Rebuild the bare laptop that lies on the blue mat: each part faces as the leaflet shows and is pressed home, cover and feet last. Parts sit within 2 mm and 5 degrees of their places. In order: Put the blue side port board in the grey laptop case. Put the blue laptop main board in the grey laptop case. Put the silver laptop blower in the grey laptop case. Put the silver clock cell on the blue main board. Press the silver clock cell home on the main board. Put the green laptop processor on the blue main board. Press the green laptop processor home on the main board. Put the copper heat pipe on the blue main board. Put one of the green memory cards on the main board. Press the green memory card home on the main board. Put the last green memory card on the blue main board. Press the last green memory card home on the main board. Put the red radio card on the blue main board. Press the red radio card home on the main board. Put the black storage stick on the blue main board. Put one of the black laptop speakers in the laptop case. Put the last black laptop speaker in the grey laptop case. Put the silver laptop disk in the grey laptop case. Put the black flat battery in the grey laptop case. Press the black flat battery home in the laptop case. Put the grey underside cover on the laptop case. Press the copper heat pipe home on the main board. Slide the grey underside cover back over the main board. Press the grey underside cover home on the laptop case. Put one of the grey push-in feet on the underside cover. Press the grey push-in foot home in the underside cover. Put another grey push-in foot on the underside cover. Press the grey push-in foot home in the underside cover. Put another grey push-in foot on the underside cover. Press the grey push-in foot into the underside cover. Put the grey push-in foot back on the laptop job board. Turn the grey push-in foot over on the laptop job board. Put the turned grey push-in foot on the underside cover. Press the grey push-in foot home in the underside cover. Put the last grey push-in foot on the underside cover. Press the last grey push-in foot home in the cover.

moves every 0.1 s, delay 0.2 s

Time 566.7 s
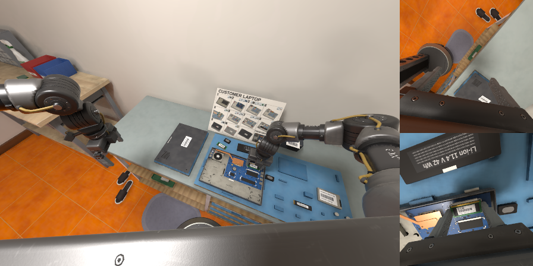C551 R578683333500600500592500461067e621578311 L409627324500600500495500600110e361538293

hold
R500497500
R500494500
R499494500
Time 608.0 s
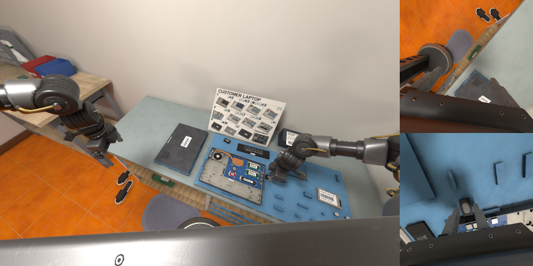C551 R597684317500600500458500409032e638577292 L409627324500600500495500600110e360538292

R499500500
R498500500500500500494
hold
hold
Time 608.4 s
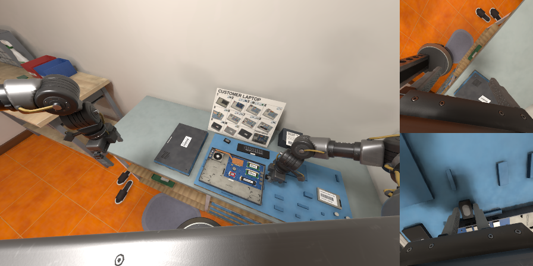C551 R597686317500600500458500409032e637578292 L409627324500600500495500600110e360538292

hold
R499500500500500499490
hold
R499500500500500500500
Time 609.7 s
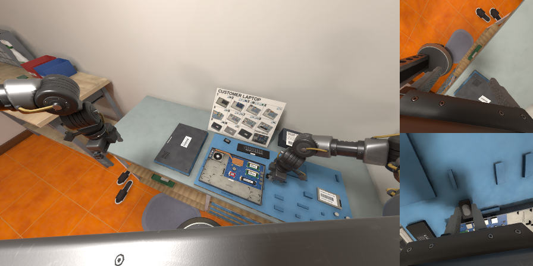C551 R597682317500600500457500410025e638576292 L409627324500600500495500600110e360538292

R482491485
R478496482500498500500
R475500478
R472501477500498500500
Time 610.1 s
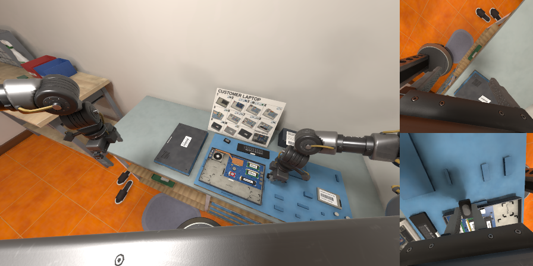C551 R592673313500600500458500409025e638572293 L408627324500600500495500600110e360538292

R471501476
R472500476499499500500
R474501477499499500500
R476502479
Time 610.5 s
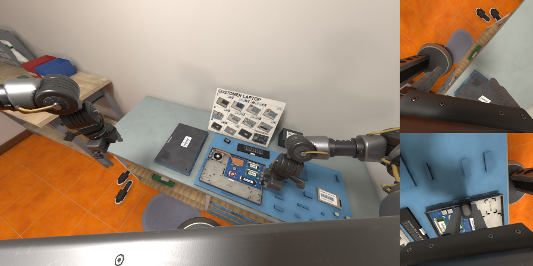C551 R582673304500600500460500408025e634576297 L409627324500600500495500600110e360538292

R479504483500499500500
R483506486
R489507490
R493508494
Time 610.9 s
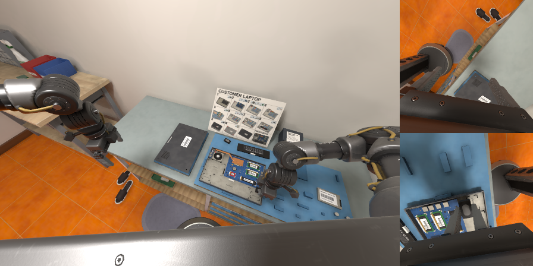C551 R573674296500600500461500408025e628581303 L409627324500600500495500600110e361538292

R497509498
R499509499
R499506500e503501497
R499504500e502500498
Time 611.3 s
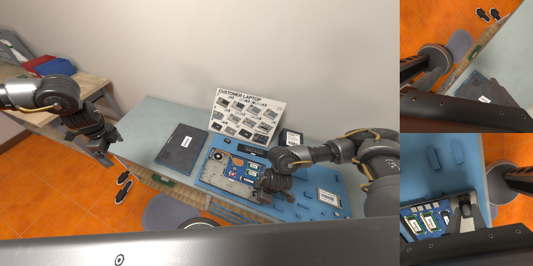C551 R570677293500600500462500408025e625585304 L409627324500600500495500600110e361538293

R498502501e502500498
R498502500e503500497
hold
hold
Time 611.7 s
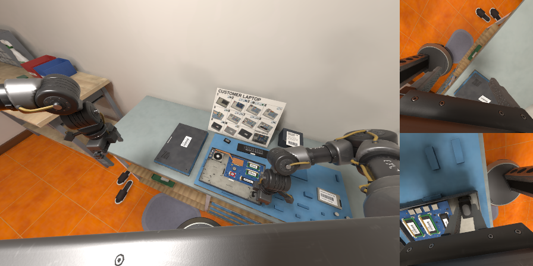C551 R570679293500600500462500408025e624586304 L409627324500600500495500600110e361538293

hold
hold
hold
R499504500
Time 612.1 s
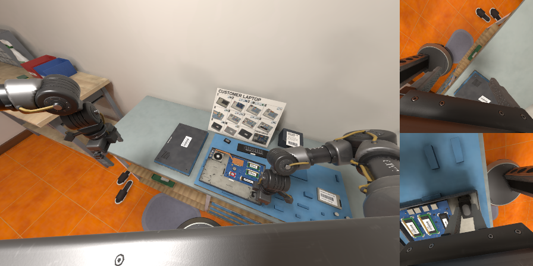C551 R570680293500600500462500408025e625586304 L409627324500600500495500600110e361538293

R499509500
R499510500
R499507500
R499506500
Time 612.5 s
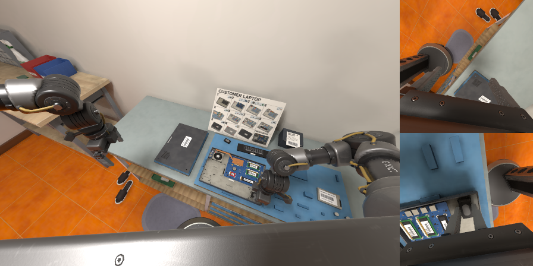C551 R570682293500600500462500408025e625587303 L409627324500600500495500600110e361538293

R499506500
hold
hold
R499504500500500500500
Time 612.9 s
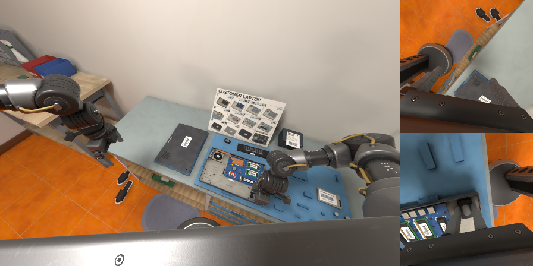C551 R570684293500600500462500408025e625589302 L409627324500600500495500600110e361538293

hold
hold
R499502500
R499500500500500500510
R499499500500500500506
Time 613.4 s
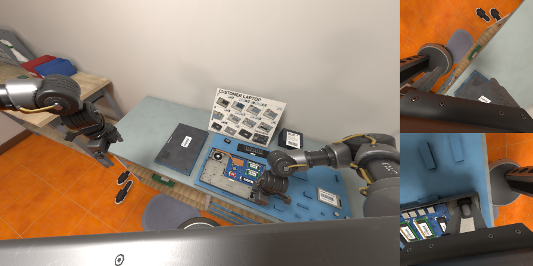C551 R570684293500600500462500408025e625589302 L409627324500600500495500600110e361538293

hold
hold
hold
hold
